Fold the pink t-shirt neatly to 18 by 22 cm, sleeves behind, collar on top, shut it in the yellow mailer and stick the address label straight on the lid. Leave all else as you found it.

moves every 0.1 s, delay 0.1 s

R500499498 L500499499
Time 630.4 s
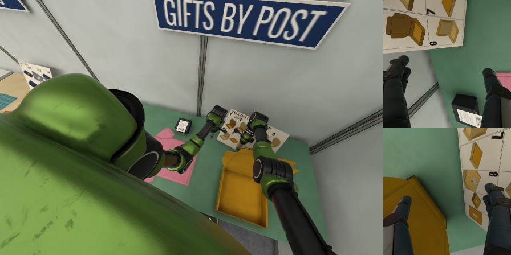C557 R583702341500600500563500577126t500425646i512574647m488574647e570620275 L546702374530588537445548432126t500575645i512426647m488426647e484652298 E539557

E510499
E534495
E567491
E601486
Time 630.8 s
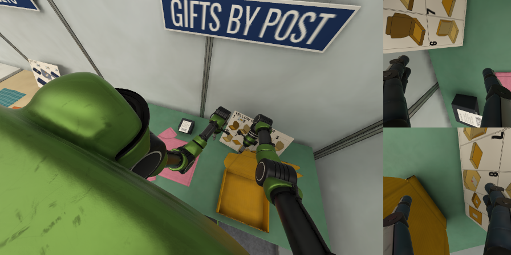C557 R590702335500600500568500573126t500425646i512574647m488574647e573620271 L556702371533588535440548436126t500575645i512426647m488426647e489652299 E543556

E623483
E631482
E620483
R498498498 E594487
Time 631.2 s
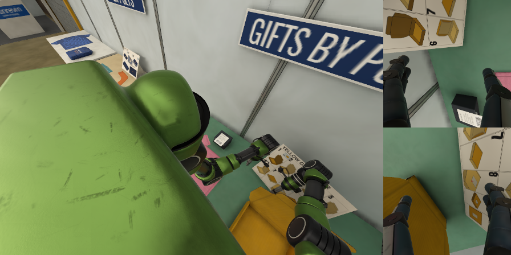C553 R629703279500600500595500532126t500425646i512574647m488574647e584621230 L616703326545588515417548471126t500575645i512426647m488426647e523653295 E571552

E558492
hold
hold
hold
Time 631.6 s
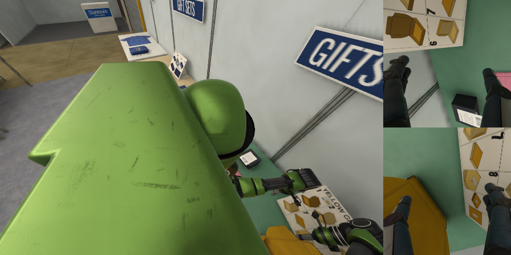C550 R638704244500600500600500507126t500425646i512574647m488574647e581622208 L637704293548588503412548494126t500575645i512426647m488426647e539654286 E586550

hold
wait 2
B500501501
B497506505
R498499499 B493516512
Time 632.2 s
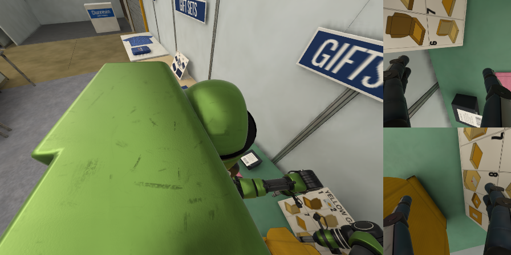C550 R638704243500600500600500506126t500425646i512574647m488574647e581622207 L637704292548588503412548494126t500575645i512426647m488426647e540654285 E586550

B488527521
L496499504 B483537529
B478545536
B475553542
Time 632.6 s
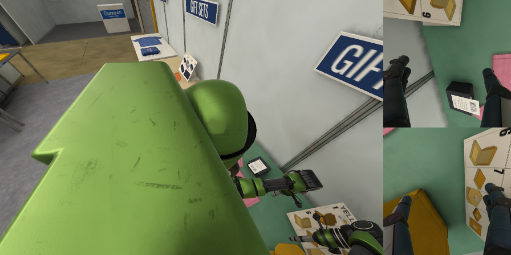C550 R637704244499600500600501506126t500425646i512574647m488574647e581623206 L636704293547588503412548494126t500575645i512426647m488426647e540654285 E586550

B473558546
B471561549
B470561550
B470560549
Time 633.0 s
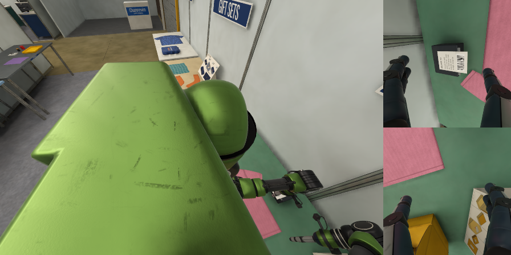C550 R638704243500600500600500506126t500425646i512574647m488574647e582623202 L637704292548588503412548494126t500575645i512426647m488426647e542654281 E586550

B472558547
B475553543
B478546537
B482538530
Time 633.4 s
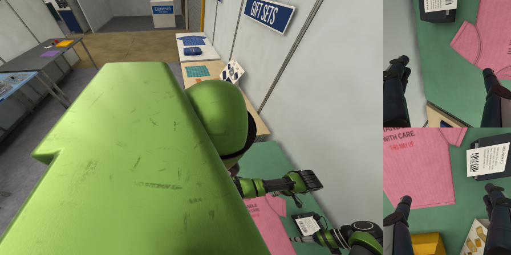C551 R638704242500600499600500507126t500425646i512574647m488574647e583622202 L637704291548588503412548494126t500575645i512426647m488426647e542654281 E586550

B487529523
B492518515
hold
hold
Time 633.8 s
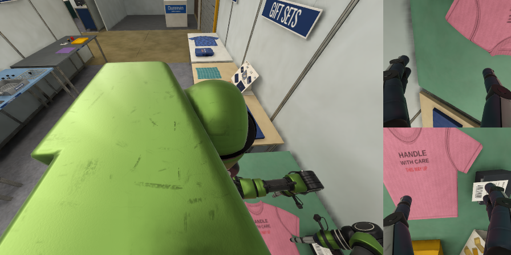C551 R639704241500600499600500506126t500425646i512574647m488574647e583622204 L638704290548588503412548494126t500575645i512426647m488426647e541654283 E586550

hold
hold
hold
hold
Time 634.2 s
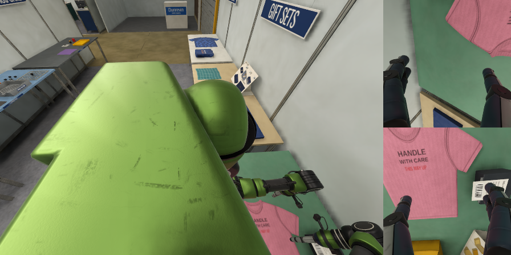C550 R638704243500600500600500506126t500425646i512574647m488574647e581622208 L637704292548588503412548494126t500575645i512426647m488426647e539654287 E586550

hold
hold
hold
hold
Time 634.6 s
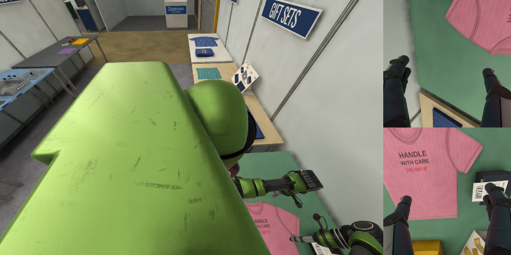C551 R638704242500600500600500506126t500425646i512574647m488574647e582622206 L637704292548588503412548494126t500575645i512426647m488426647e540654285 E586550

hold
hold
hold
hold
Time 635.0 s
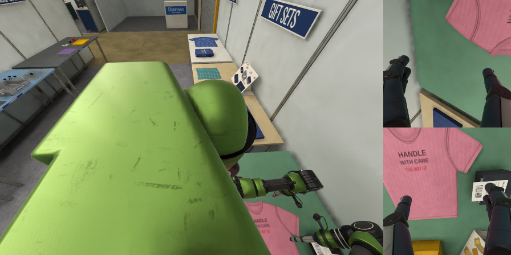C550 R638704243500600500600500506126t500425646i512574647m488574647e581622207 L637704292548588503412548494126t500575645i512426647m488426647e540654286 E586550

E492501
E473504
E444508
E411512
